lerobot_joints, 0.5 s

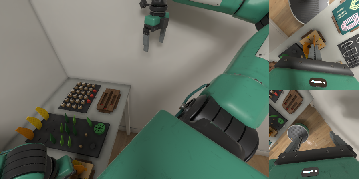R joints 15 111 -1 110 114 -96 18, 410 -527 402, 0 0 -100, 0 -100 0, 110. L joints 90 24 -104 135 80 -81 -82, 327 49 139, -1 1 -100, 23 97 1, 2. Torso joints 688. Base. Camera 108 -62 654, 47 -52 -71, -74 -67 0
{"right_j1.pos": 14.9, "right_j2.pos": 110.8, "right_j3.pos": -1.0, "right_j4.pos": 110.0, "right_j5.pos": 114.1, "right_j6.pos": -96.3, "right_j7.pos": 18.5, "right_grip.pos": 100, "left_j1.pos": 89.6, "left_j2.pos": 24.0, "left_j3.pos": -103.9, "left_j4.pos": 135.0, "left_j5.pos": 80.0, "left_j6.pos": -80.6, "left_j7.pos": -81.6, "left_grip.pos": 2, "t1.pos": 687.5, "forward.pos": 0.0, "left.pos": 0.0, "turn_left.pos": 0.0}

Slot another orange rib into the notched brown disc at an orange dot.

{"right_j1.pos": 14.8, "right_j2.pos": 110.9, "right_j3.pos": -0.9, "right_j4.pos": 110.0, "right_j5.pos": 114.1, "right_j6.pos": -96.3, "right_j7.pos": 18.4, "right_grip.pos": 100, "left_j1.pos": 89.5, "left_j2.pos": 24.3, "left_j3.pos": -103.9, "left_j4.pos": 134.1, "left_j5.pos": 79.6, "left_j6.pos": -80.2, "left_j7.pos": -82.5, "left_grip.pos": 0, "t1.pos": 687.4, "forward.pos": 0.0, "left.pos": 0.0, "turn_left.pos": 0.0}
